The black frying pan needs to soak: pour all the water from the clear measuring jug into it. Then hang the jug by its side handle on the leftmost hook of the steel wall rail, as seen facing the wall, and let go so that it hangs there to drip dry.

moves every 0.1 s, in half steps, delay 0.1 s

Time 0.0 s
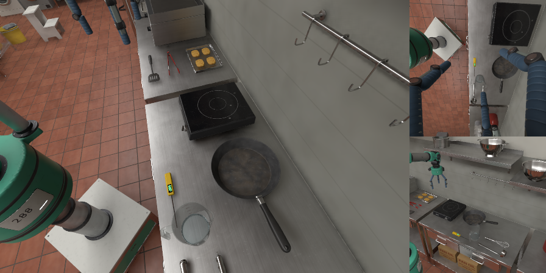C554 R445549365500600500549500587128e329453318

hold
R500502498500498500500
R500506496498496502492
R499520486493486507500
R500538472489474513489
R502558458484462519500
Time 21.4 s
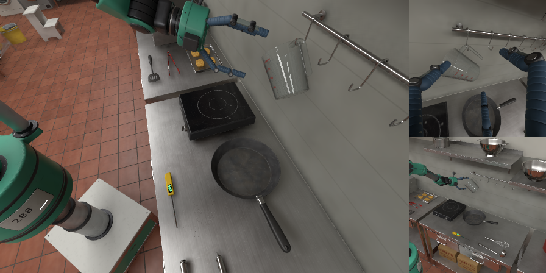C554 R530566367594530485516422440128e365470336

done
